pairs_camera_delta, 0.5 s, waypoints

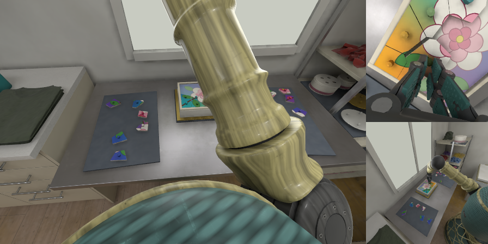R 198 -179 846, 1 64 77, -43 -69 58, 11. Base. Head -32 50. Camera 1430, 0 -64 -77

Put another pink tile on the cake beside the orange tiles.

position x=+2 y=+1 z=+1 rotation rx=+0.3 ry=-0.1 rz=+0.1 grip=-2 | base forward=+0 left=+0 turn_left=+0.0
